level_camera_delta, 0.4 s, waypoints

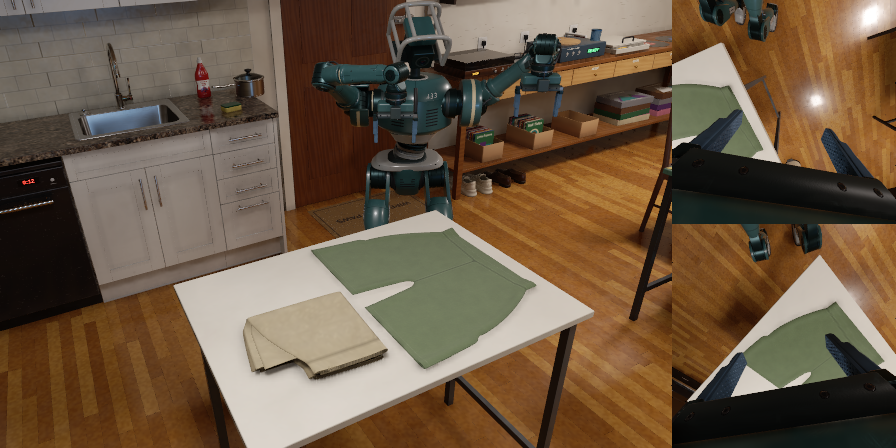R 172 588 1670, 0 100 0, 100 0 -9, 110. L 619 520 1683, 0 100 0, 100 0 -9, 110. Base. Camera 1722, -1 47 88, 100 3 0

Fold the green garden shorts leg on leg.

R500500500 L500501500 B515431557
